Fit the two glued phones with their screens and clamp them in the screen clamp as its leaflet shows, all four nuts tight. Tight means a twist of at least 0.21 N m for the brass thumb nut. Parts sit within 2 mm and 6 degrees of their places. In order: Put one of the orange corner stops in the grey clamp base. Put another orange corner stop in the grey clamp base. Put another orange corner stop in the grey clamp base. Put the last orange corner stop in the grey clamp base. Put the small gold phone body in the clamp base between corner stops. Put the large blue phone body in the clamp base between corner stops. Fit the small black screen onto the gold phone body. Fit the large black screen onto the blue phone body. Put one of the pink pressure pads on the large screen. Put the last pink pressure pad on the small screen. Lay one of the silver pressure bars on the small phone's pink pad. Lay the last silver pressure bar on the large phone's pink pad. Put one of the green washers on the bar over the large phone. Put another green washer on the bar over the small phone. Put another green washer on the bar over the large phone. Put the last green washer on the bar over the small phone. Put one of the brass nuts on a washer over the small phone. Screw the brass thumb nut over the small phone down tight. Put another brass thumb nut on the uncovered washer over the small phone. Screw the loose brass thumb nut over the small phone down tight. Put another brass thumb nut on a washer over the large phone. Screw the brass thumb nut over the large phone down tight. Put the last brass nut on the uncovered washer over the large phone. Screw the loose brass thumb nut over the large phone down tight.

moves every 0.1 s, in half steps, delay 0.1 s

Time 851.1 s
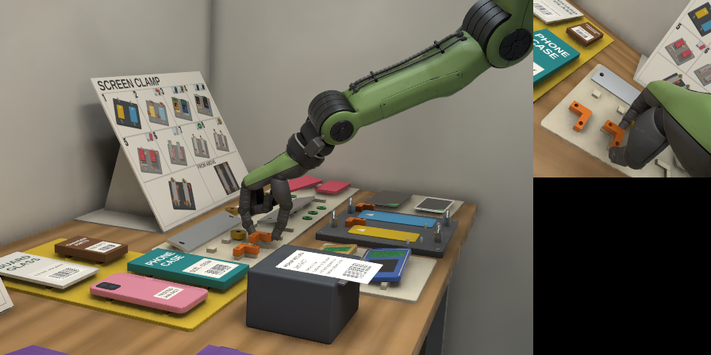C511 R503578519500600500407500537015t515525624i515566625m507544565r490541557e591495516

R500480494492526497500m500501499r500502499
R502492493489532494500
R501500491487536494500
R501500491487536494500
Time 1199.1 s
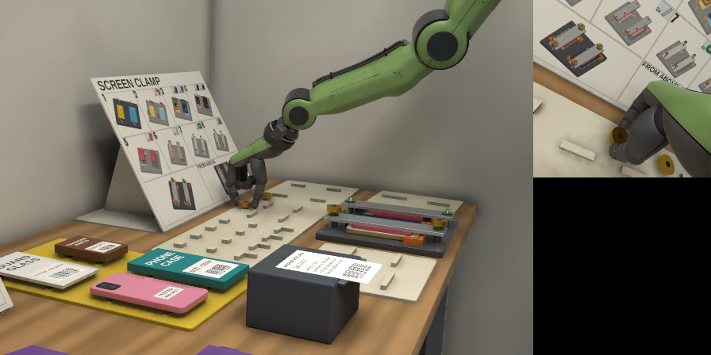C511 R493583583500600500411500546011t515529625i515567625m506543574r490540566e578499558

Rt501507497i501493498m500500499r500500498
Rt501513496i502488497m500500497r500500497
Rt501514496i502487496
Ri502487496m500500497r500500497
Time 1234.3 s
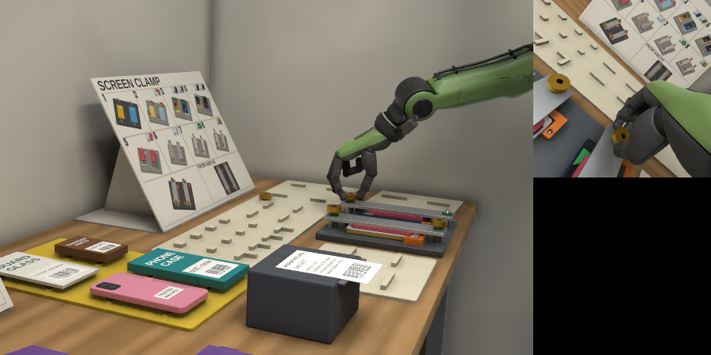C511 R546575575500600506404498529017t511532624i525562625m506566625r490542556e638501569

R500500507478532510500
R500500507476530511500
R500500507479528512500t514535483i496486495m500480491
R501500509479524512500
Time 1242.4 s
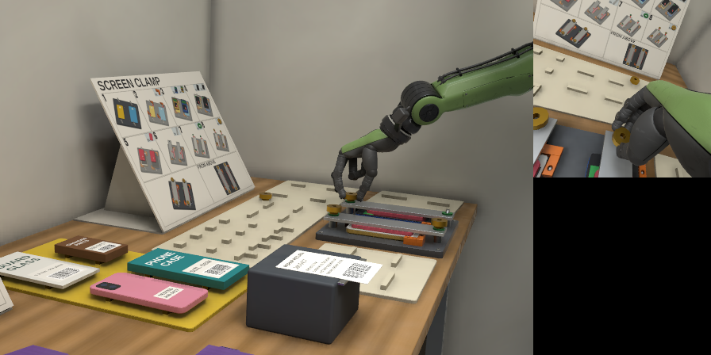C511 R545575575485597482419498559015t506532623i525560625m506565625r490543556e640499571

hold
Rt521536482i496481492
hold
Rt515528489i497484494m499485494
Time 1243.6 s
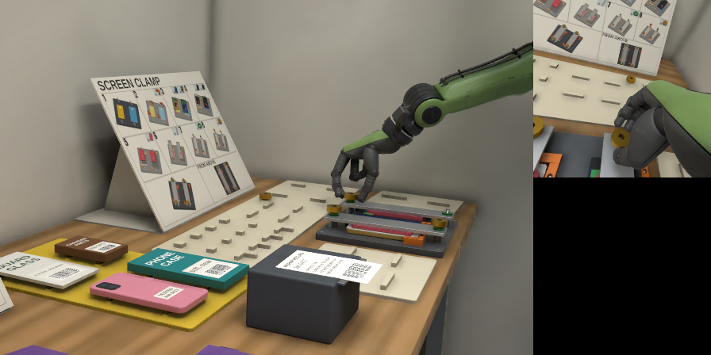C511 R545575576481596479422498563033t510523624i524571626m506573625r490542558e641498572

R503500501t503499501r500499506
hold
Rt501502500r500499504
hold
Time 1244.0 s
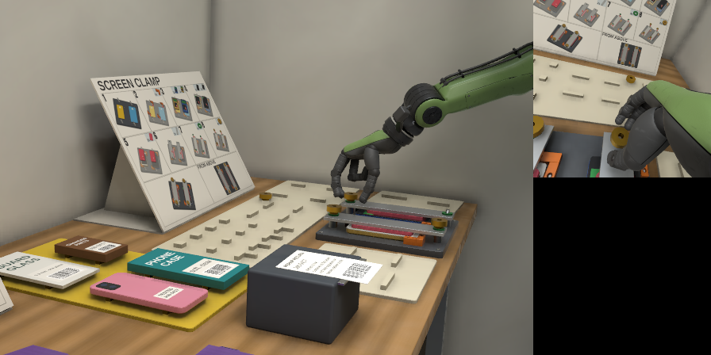C511 R545575576481596479422498563038t514520625i524573626m506573625r490540565e641498572

hold
R500486500
R500476500
R500478500
hold
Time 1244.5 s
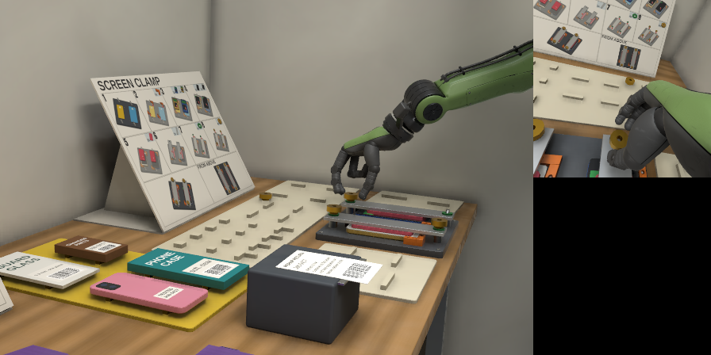C511 R545572576481596479422498563038t515520624i524573626m506573625r490540566e642497574

R499498498500500500500
hold
Rm501500500
Rt500497501i499505501m500496498
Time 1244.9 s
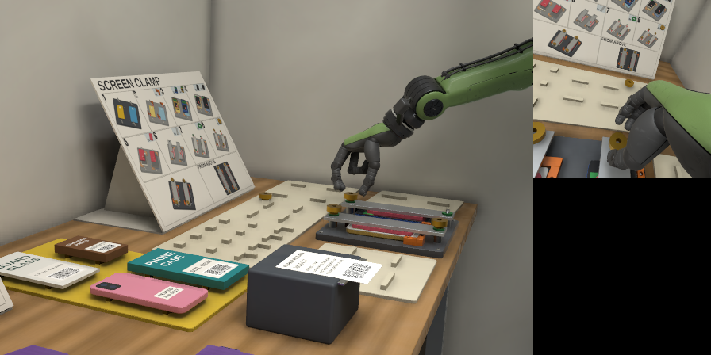C511 R545571576481596479422498563038t515520624i524573626m506573625r490540566e642497574

Rt500487502i497515502m499481487
Rt500476500i496526500m499474471
R500500500t500472498i495526497m500476456
Rt500479497i494517496m501488467
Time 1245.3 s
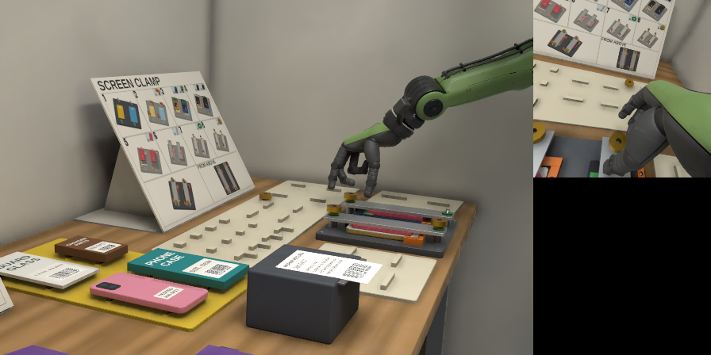C511 R545571576481596479422498563053t515504626i521594627m505550604r490540566e642497574

hold
Rm501499494
Rm500500495
R497498502t500504501i499491501
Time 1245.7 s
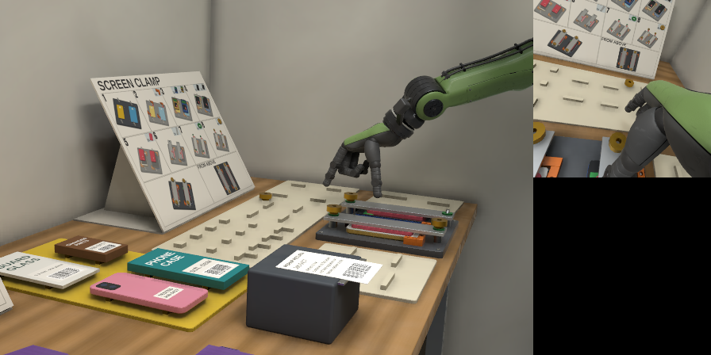C511 R545571576481596479422498563071t515488623i515605624m506543577r490540566e642497574

R482490517506498501500t500512501i499483501
R464482532512498499500t501516501i500484501
R440484551517500496500t500513500i500487500
R424494562520502494500t500512500i500487500
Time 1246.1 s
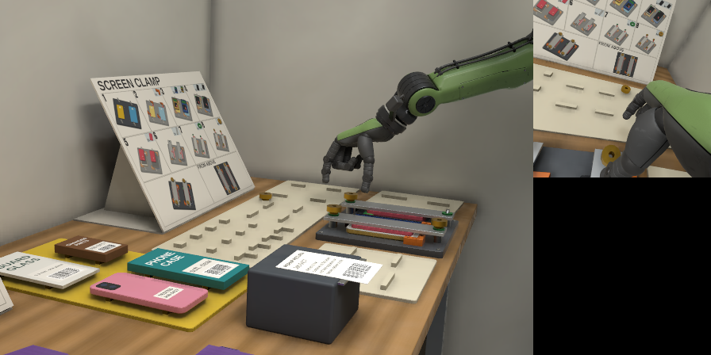C511 R541569580481597484422495562050t515501624i515588625m506543574r490540566e640497576

R412498570519506489500t500513500i500487500
R410500571520508486500t500514500i500490500
R409498569516508484500t500511500i500495500
R410498566513508484500t500501500i500496500
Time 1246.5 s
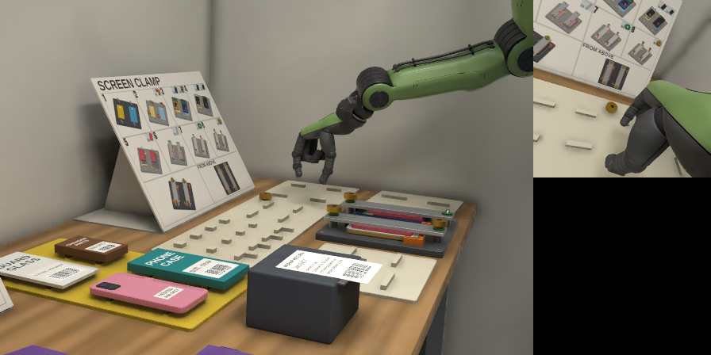C511 R524569594488599497424493564027t515516624i515575625m506543574r490540566e622501576

R417500556509506484500t501512498i502484497m500500498r500500498
R433506543507504486500t500499500i500499500m500500501r500500501
R460518527502502489500t501514497i501488497m500500499r500500499
R483528514499500496500t500497501i499508502m500500502r500500501
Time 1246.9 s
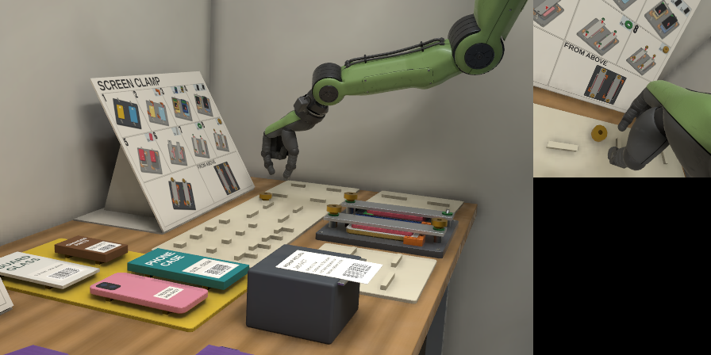C511 R508571605499600503425498567017t515523624i516567624m506543573r490540565e598500573

R499522506i499505501
Rt499494501
hold
Ri500501500
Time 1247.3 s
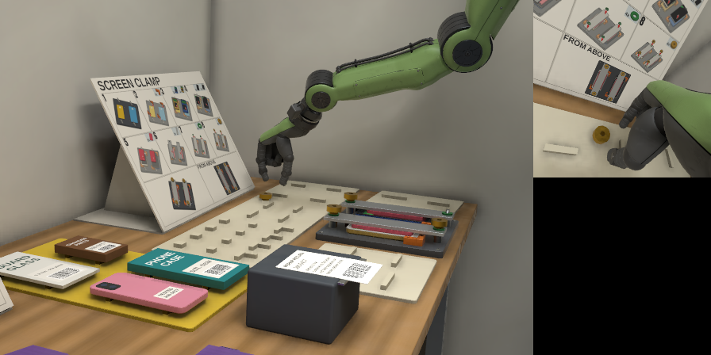C511 R507574605500600502425499566021t515521624i515572625m506543575r490540566e593500571

R497502499
R484514494497498499500
R470526489496498501500
R475530488496496501500
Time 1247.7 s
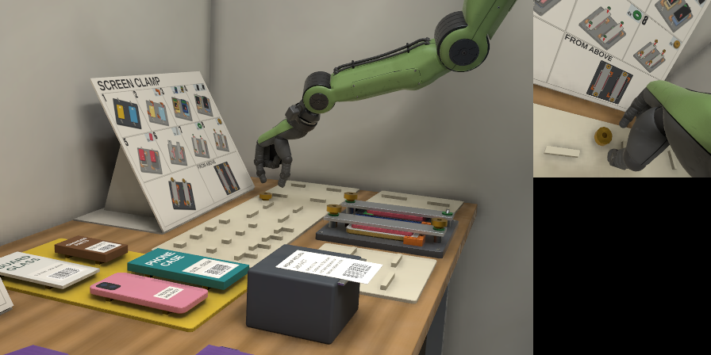C511 R505576605500600501425499566021t515521624i515572626m506543575r490540566e591499571

R488530493
R499524498500496500500
R500518500
R500510500500498500500
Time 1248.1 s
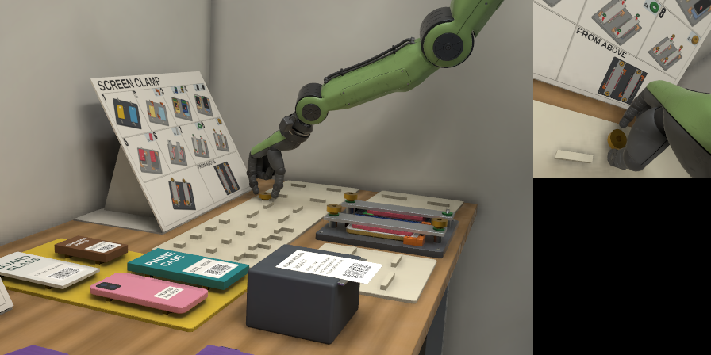C511 R503582604500600500423500564021t515521624i515572626m506543575r490540566e583498568

hold
hold
Rt500503501i500496500
R503500501t500504501i500495500
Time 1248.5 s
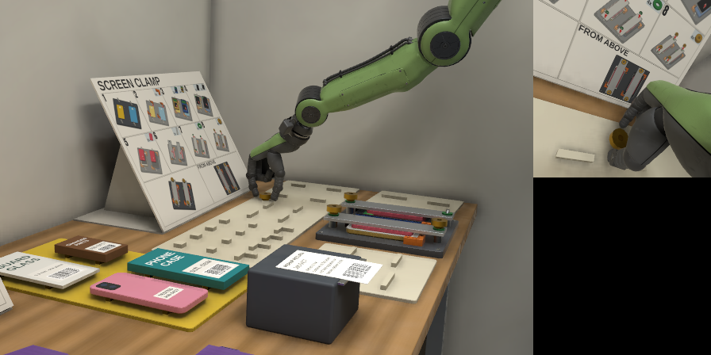C511 R503583604500600500423500564021t515521624i515572626m506543575r490540566e582497567

Rt500505500i500495500
Rt500506500i500495500
Rt500506500i500495500
Rt500505500i500494500
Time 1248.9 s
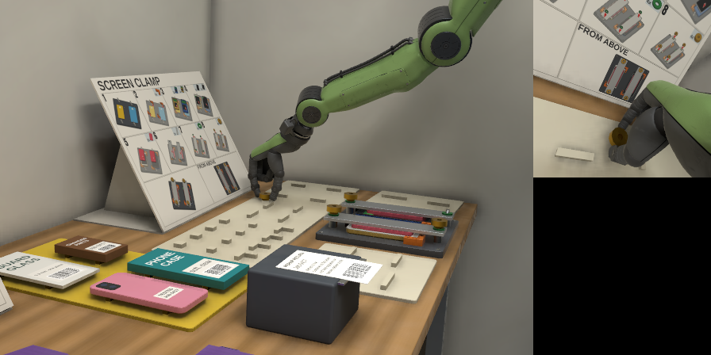C511 R503583604500600500423500564013t515527625i516567626m506543575r490540566e582497567

Rt500503499i500497499
Rt501508497i501492497m500500498r500500499
Rt501513496i502487496m500500497r500500497
Rt501515496i502486496
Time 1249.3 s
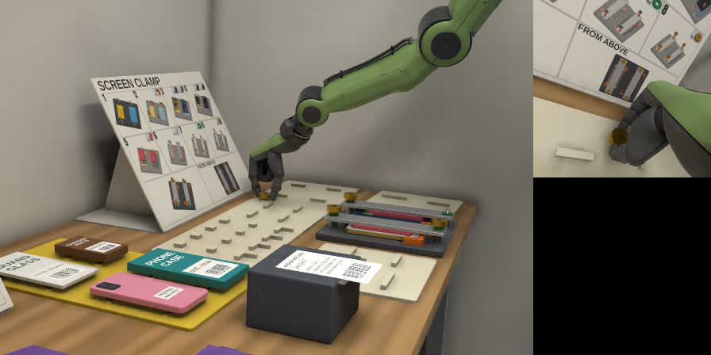C511 R503583604500600500423500564011t515528624i516565625m506543574r490540565e582497567

Rm500500497r500500497
Rm500500497r500500497
Rt502514496m500500497
Rm500500497r500500497
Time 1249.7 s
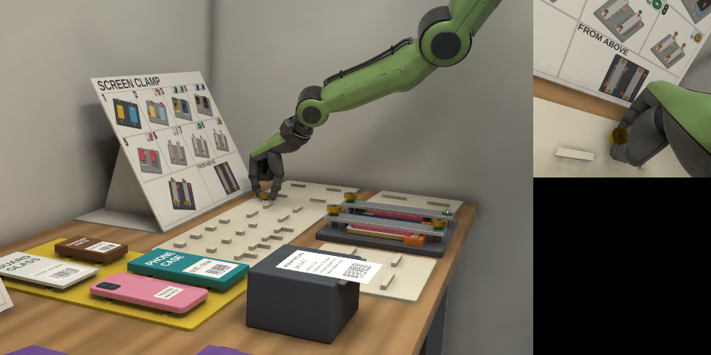C511 R503583604500600500423500564010t514528624i516564625m506543570r490540561e582497567

hold
R500498500m500500497r500501497
R500490500
R500478500m500500497r500501498
R497458499503502501500
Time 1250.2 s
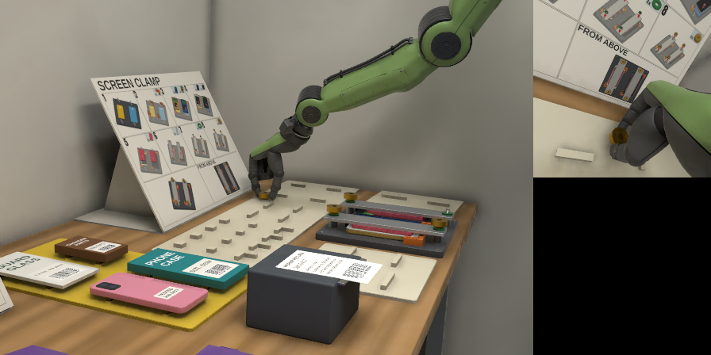C511 R503582604500600500423500564010t515529624i516565625m506543566r490541558e583497567

R500440500503502501500m500501498r500501499
R523438494506498501500
R552448484508492502500
R583470473508486502500
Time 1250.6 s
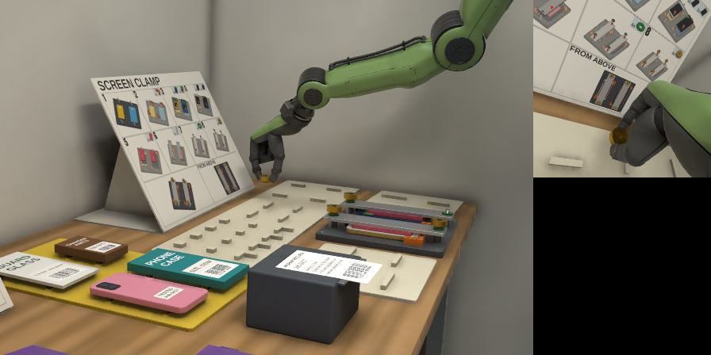C511 R504572604500600503423498564010t515529624i516565625m506544564r490542556e591499571

R600488466508480502500
R607502458506476501500
R607502454503474501500
R604502451502474499500
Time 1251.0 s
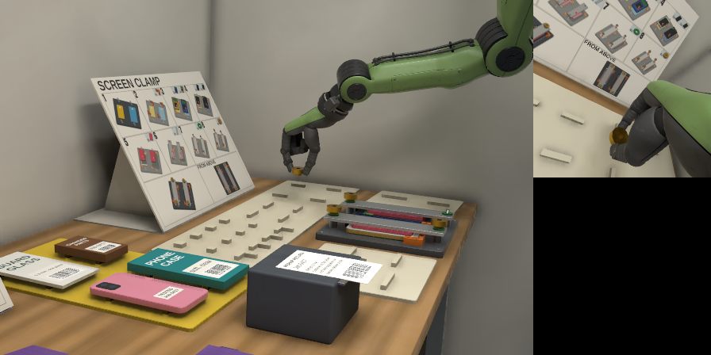C511 R522567598498600509416493554011t515529624i516565625m506544564r490542556e616501576

R602502447500474500500
R601504446499474498500
R601502443498474497500
R600502441495474496500
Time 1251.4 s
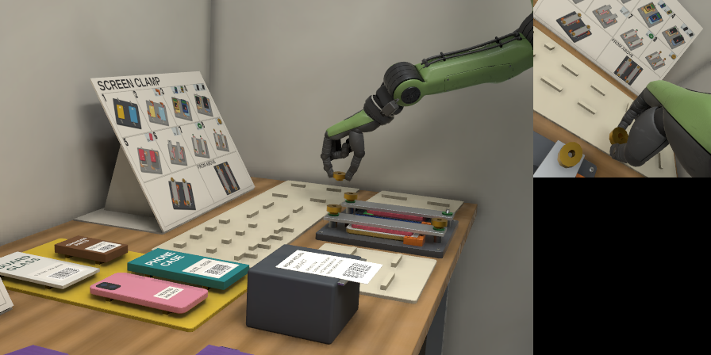C511 R543567588496600509407493537011t515529624i516565625m506544564r490542556e637495580

R602500440495474496500t503514497m500501499r500501499
R601500439494476495500
R598498438494478495500
R597498436492480496500
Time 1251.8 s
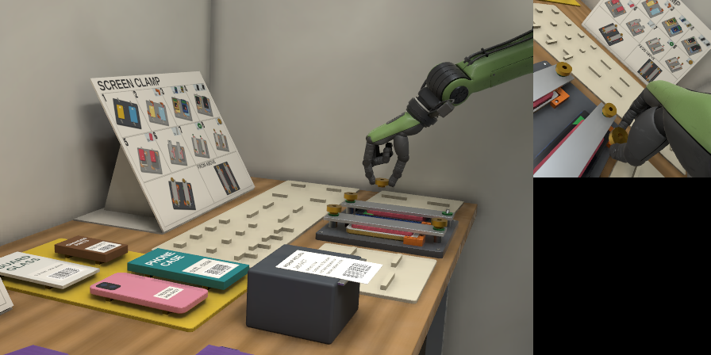C511 R563567577498600505402497520011t515529624i516565625m506545563r490543556e653487581

R594498436492482496500
R586498441492486496500
R573498450495490496500
R551508465495496496500
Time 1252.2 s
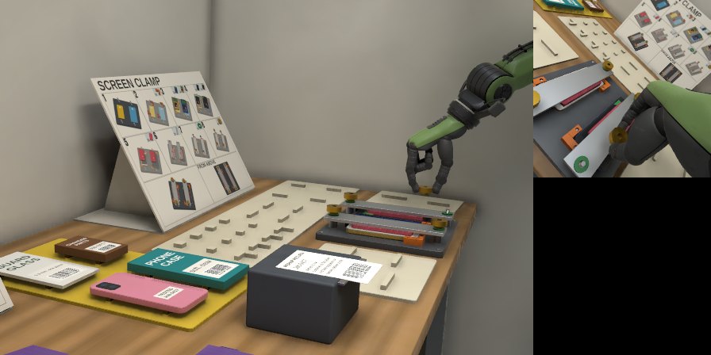C511 R581567564501600500400501507011t516529625i516565625m506545563r490543555e666480577

R531518479496502498500
R517514489
hold
hold
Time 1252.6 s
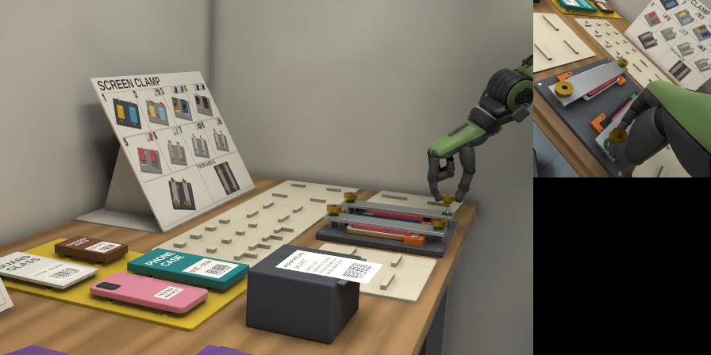C511 R589570558503600498400503507011t516529625i516565625m506545563r490543555e671480572

R501500502
hold
R501504502501498502500
R501508502501496504500
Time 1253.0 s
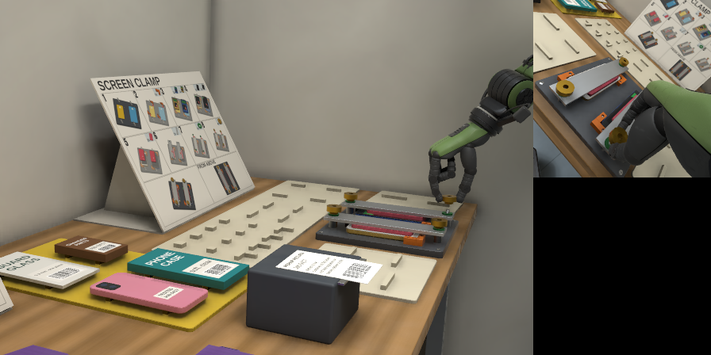C511 R589570558503600497400503507011t516529625i516565625m506545563r490543555e671479572

R501512502501496504500
R500512500
R498510501
R498510501
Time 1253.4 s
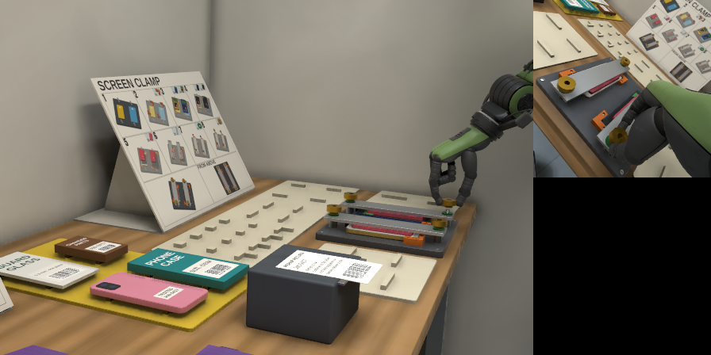C511 R589572559500600498400501504011t516529625i516565625m506545563r490543555e671480571

R500506500500500500500
hold
hold
R501500502492508503500
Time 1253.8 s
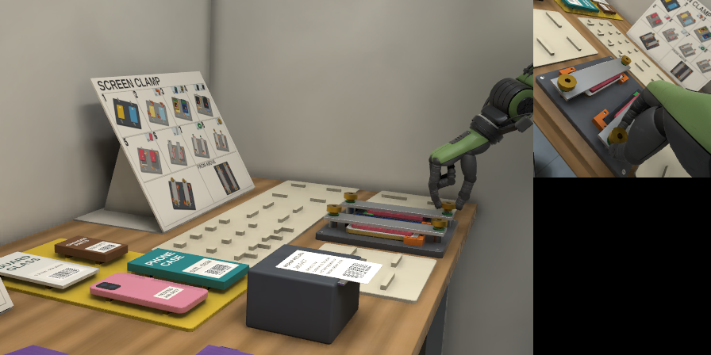C511 R589573559500600498400500504011t516529625i516565625m506545563r490543555e671481570

R499502503485516506500
R501502504479522505500
R501502504476524504500
R502502506473526506500
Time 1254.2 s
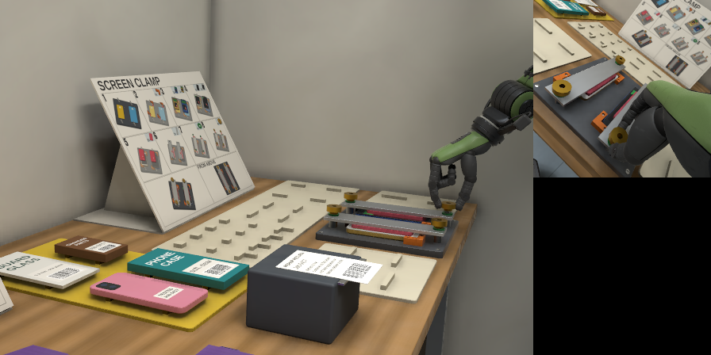C511 R589573559497599489401498514011t516529625i516565625m506545563r490543555e671480571

R502502506471526508500
R502502506471524508500
R503504505471522510500t501514496
R502504503472520512500
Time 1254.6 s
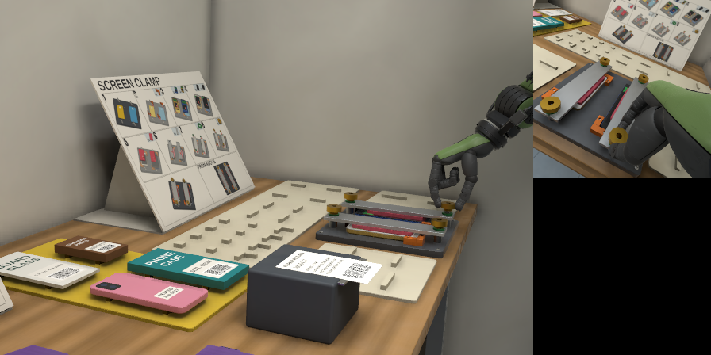C511 R589573559489595471405498532011t516529625i516565625m506545563r490543555e671478573

R502504503475518510500t500510497i501490497
R499502503485512506500t500503499i500496499
Rt501499500i500501500
Rt501498500i500502500
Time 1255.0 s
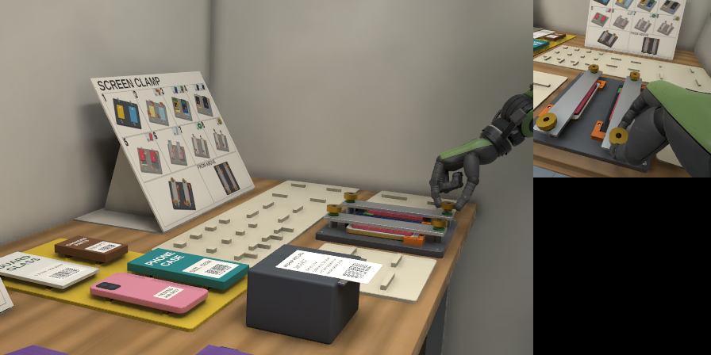C511 R589574559479588458410499543012t515528624i516565625m506545563r490543555e671478574

Rt501497500i501504500
Rt500497500i500504500
Rt500497500
Rm500499503r500499503
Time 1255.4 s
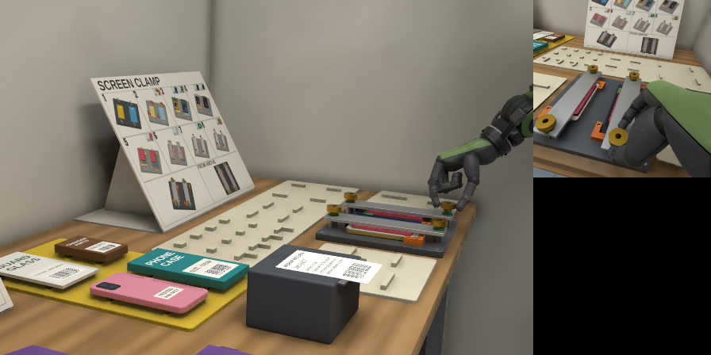C511 R589574559478588458410499543017t516525625i516568625m506545563r490543555e671479574

Rt500499500m500498507r500497506
Rm500498507r500498507
Rt499501500i499500500m500499507r500498506
Rm500500505r500500505
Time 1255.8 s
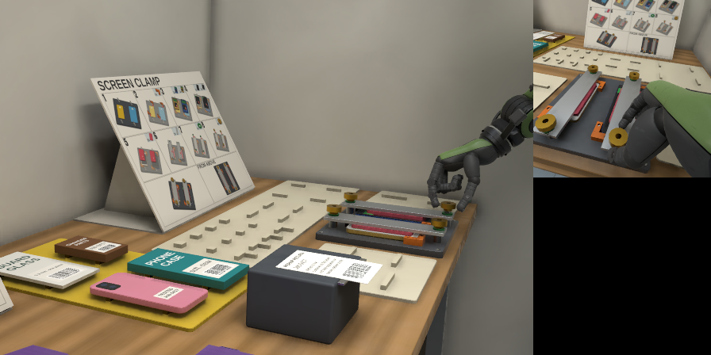C511 R589574559478588458410499543018t516523625i516570626m506543568r490541561e671479574

Rm500500502
Rm500501502r500500502
R501500497506496498500
R499498496511492495500
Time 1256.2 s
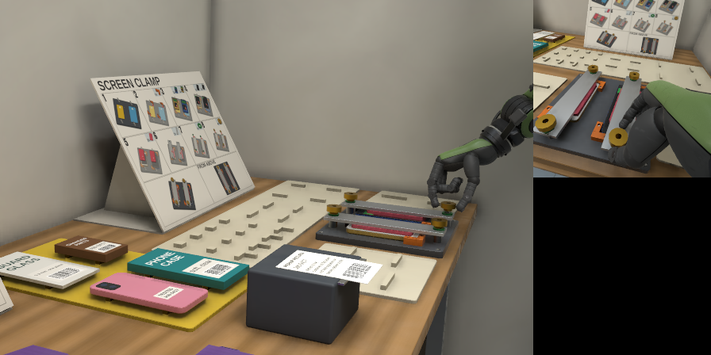C511 R589574559478588458410499543017t515524625i515570626m506543573r490541566e671479574

R498498494517488493500m500500501
R497498495522484493500
R498498497523482491500
R498496497523482491500
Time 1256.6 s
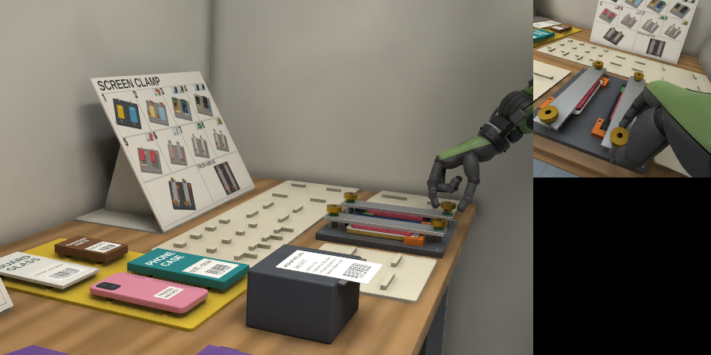C511 R589574559485593466407498536018t515524625i515570626m506543574r490540566e671479573

R498498497522482493500
R498498497521482495500
R499498496518482495500
R499498496517482496500
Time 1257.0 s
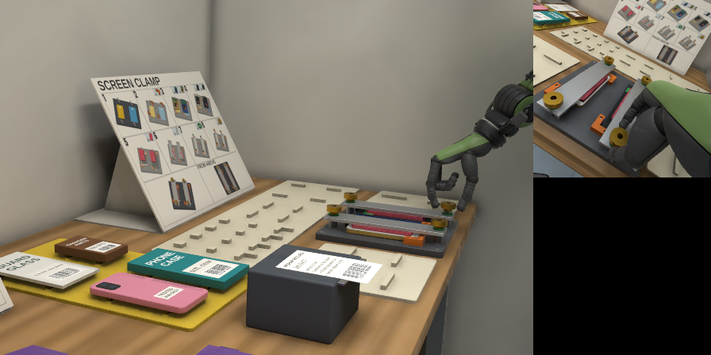C511 R589574559493598480403498523018t515524625i515570626m506543574r490540566e671479572

R498500497518482498500
R499500498516482499500
R499498496516482499500
R502498496515484497500
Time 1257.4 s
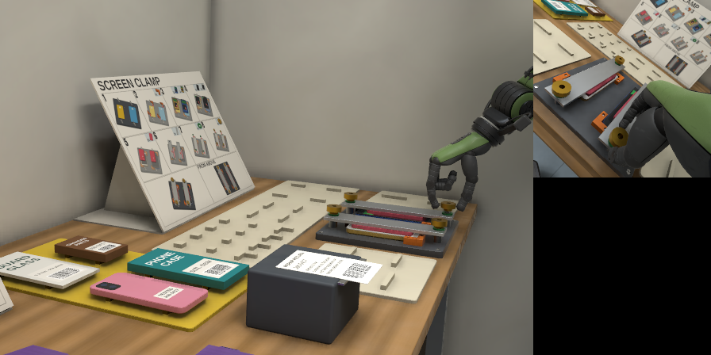C511 R589574559497600492401498511018t515524625i515570626m506543574r490540566e671480571

R511500502512486497500
R522500507508490497500
R522500511503494498500
R520500515501496497500
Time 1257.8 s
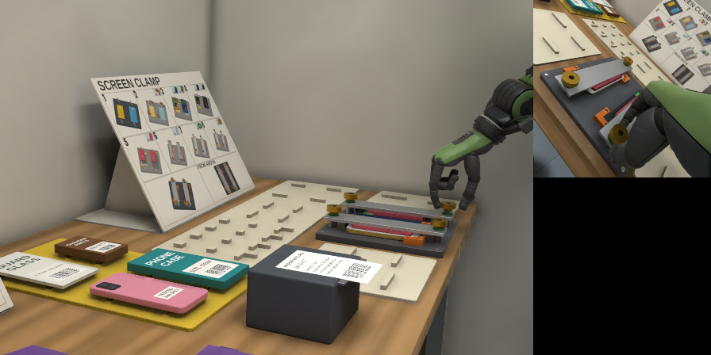C511 R591573559499600500400499500019t515524625i515573626m506543574r490540566e672480570

R517500522500496500500i501494499
R510502525500498500500i501492499
R471502517500510500500i501491499
R431500506500518500500i501493499
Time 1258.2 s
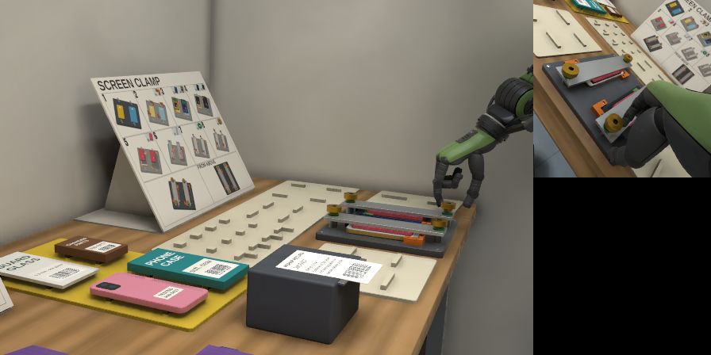C511 R593573563500600500400500497019t515524625i515573626m506543574r490540566e671476575

R442498489500514500500i500499500
R481500479i499502500
R506502477500498500500t501500500
R510500479t505501500i500502500
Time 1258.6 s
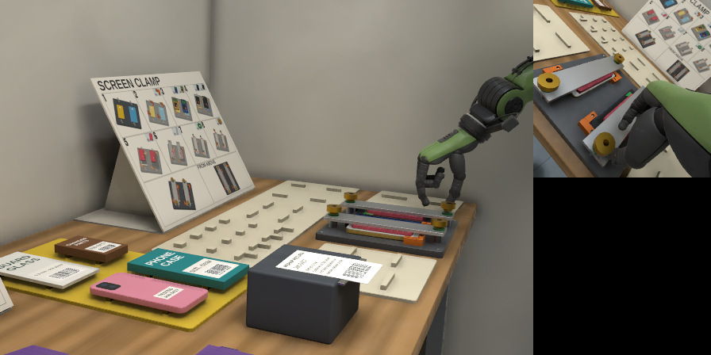C511 R585573562501600500400501506017t511523624i515568625m506543574r490540566e668482572

R506500477t508501500i500501500
R499498477t509502500
R490498478t510503500
R485498479t509506499
